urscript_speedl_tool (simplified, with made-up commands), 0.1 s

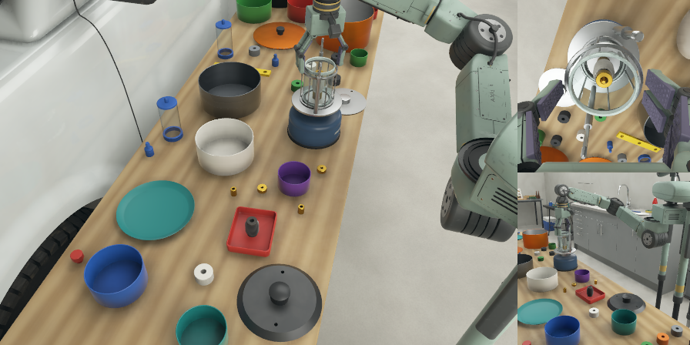R 152 618 1004, 0 100 0, -98 0 -20, 94. Base. Camera 847, -1 71 70, 100 1 0

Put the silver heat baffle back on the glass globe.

speedl(in_tool([0.000, 0.000, -0.029, 0.00, 0.00, 0.00]), a=5)
rq_move(55)
set_base([0.000, 0.000, 0.00])
